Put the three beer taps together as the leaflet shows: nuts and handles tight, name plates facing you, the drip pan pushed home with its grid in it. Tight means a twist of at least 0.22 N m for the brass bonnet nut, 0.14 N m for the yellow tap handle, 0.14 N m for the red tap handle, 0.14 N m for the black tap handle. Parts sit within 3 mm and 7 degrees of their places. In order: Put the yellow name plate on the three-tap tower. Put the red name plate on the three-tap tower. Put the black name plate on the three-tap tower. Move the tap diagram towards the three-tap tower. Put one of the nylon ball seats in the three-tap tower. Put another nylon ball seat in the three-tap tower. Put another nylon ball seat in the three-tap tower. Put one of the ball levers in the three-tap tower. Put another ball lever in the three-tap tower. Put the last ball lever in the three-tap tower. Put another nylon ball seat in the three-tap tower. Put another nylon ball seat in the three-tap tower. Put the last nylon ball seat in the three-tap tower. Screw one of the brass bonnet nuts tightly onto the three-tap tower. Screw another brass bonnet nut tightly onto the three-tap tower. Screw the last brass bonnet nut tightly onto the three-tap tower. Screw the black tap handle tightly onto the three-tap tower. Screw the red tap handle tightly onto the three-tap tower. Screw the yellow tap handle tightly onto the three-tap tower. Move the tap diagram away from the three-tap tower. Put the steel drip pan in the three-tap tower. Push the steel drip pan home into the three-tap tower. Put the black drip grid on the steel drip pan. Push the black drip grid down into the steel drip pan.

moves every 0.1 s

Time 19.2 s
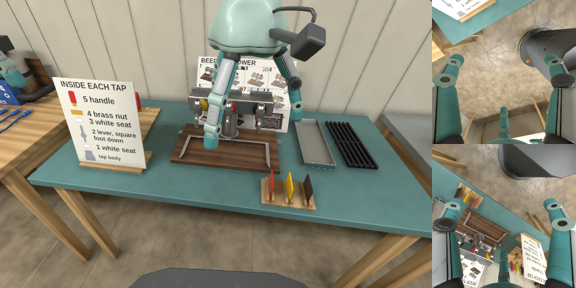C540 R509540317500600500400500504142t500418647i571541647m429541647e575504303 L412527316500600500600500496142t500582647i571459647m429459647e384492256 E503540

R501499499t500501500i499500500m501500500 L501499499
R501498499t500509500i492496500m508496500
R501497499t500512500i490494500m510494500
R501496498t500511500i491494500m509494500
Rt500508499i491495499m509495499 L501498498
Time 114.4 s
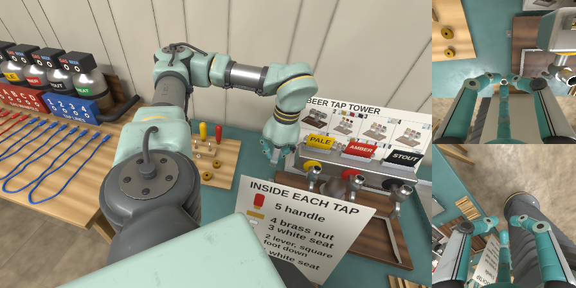C544 R612573207500600500404500473023t500480647i517510647m483510646e603528138 L544612350500600500598500520011t500513646i512494647m488493646e477554371 E567544

L564472479
L565473479
L564474479
L565476478
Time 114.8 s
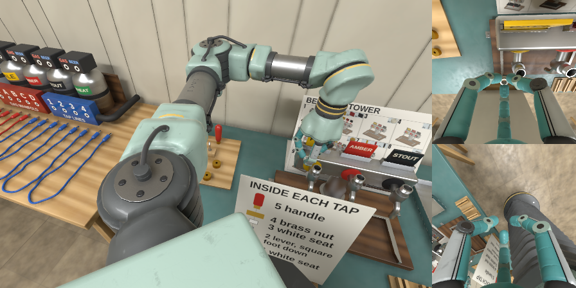C544 R611573207500600500404500473023t500480647i517510647m483510646e603528138 L565604344500600500598500520011t500513646i512494646m488494646e499550369 E567544

L565478478
L566481478
L563487480
L556495482
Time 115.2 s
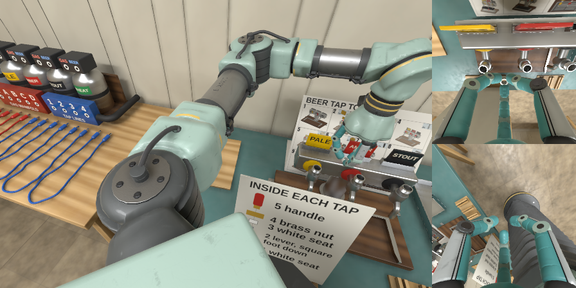C544 R611573207500600500404500473023t500480647i517510647m483510646e603528138 L586598338500600500598501520011t500513646i512494646m488494646e520546363 E567544

L541506486
L524515491
L510518496
hold
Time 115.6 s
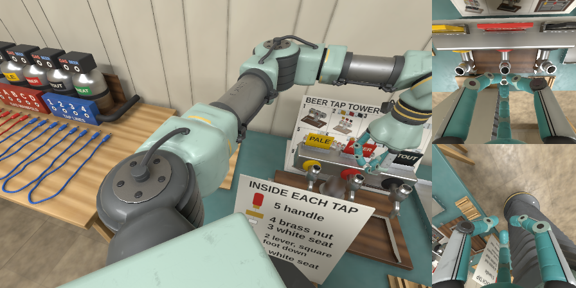C544 R611573207500600500404500473023t500480647i517510647m483510646e602528138 L596602334499600500598501520011t500513646i512494646m488494646e529547358 E567544

L500505500
hold
hold
hold
L499508499
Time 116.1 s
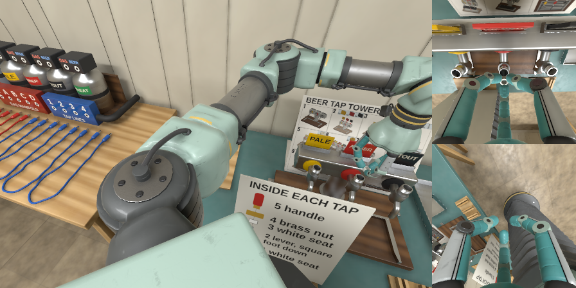C544 R611573207500600500404500473023t500480647i517510647m483510646e603528138 L597603334500600500598500520011t500513646i512494646m488494646e530548357 E567544

L499516499
L498521499
L499519499
L498512499
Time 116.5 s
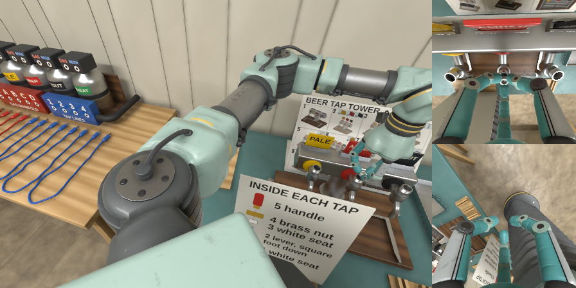C544 R611573207500600500404500473023t500480647i517510647m483510646e603528138 L597608334500600500598500520011t500513646i512494646m488494646e530552358 E567544

hold
hold
hold
L499501500
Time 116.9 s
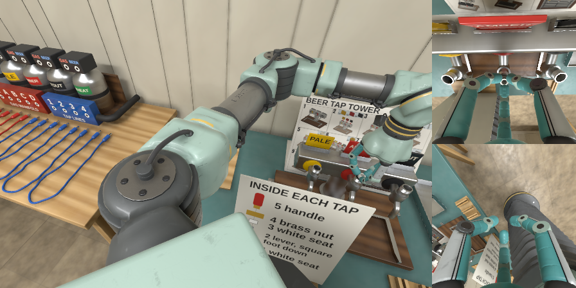C544 R611573207500600500404500473023t500480647i517510647m483510646e603528138 L597610334500600500598500520011t500514646i512494646m488494646e530553358 E567544

hold
hold
Lt500496498i496503498m504503498
Lt500499500i500501500m501500500
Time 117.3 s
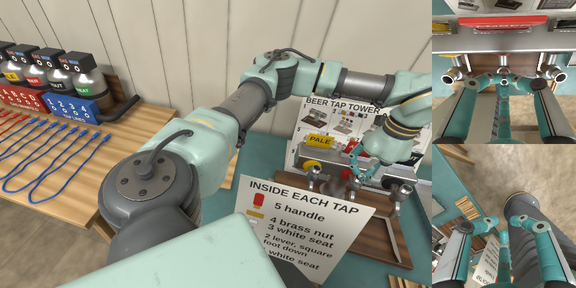C544 R611573207500600500404500473023t500480647i517510647m483510646e603528138 L597610334500600500598500520011t500514646i511494646m487494647e530553358 E567544

Lt500502500i502499500m499499500
Lt500503500i503499500m498499500
Lt500504499i504498500m497498499
L498500500t500505500i506496501m496497500
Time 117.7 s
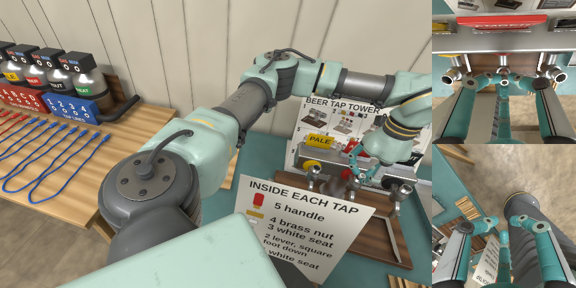C544 R611573207500600500404500473023t500480647i517510647m483510646e603528138 L597610334500600500598500520017t500518646i513493645m485492646e530553358 E567544

Li507495502
Li505497501
Li502499500m499499500
hold
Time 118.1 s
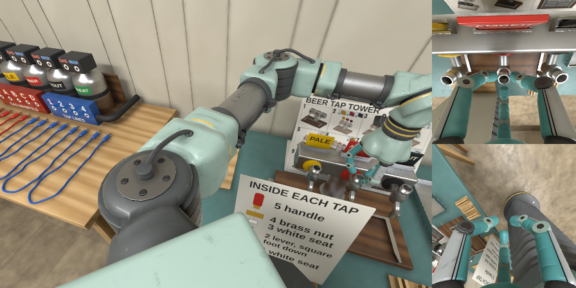C544 R611573207500600500404500473023t500480647i517510647m483510646e603528138 L597611334500600500598500520026t500521647i519489647m482490647e530553358 E567544

hold
hold
hold
L498499500
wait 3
L496490501t500501500i501499500m499499500
L490481503
